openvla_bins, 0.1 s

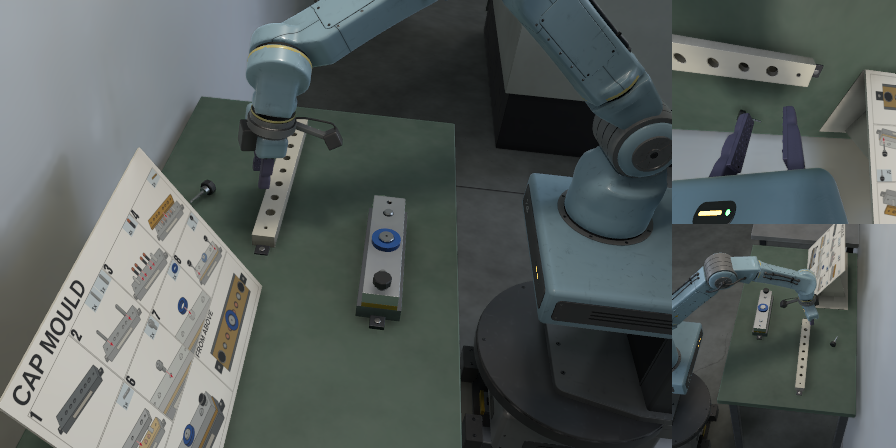R -109 -68 1015, -18 77 62, 27 64 -72, 36. Camera 724, 5 -75 -66

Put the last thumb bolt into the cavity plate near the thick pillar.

116 122 140 123 99 116 127
